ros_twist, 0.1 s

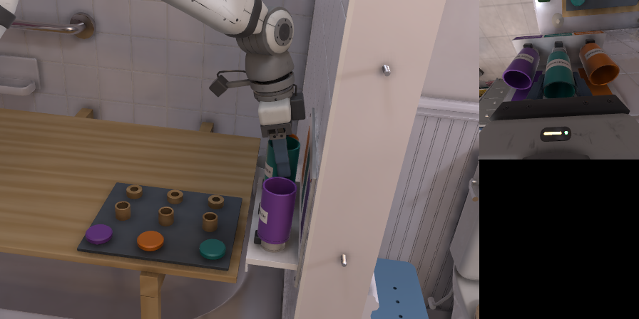R 575 -367 298, 5 -24 -97, 97 23 -1, 53. Base. Camera -177 -507 735, 83 24 -50, 32 -95 7

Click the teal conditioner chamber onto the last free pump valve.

twist: {linear: {x: 0.006, y: -0.007, z: -0.012}, angular: {x: 0.00, y: 0.00, z: 0.00}}
gripper: {position: 0.043}
cmd_vel: {linear: {x: 0.000, y: 0.000}, angular: {z: 0.00}}
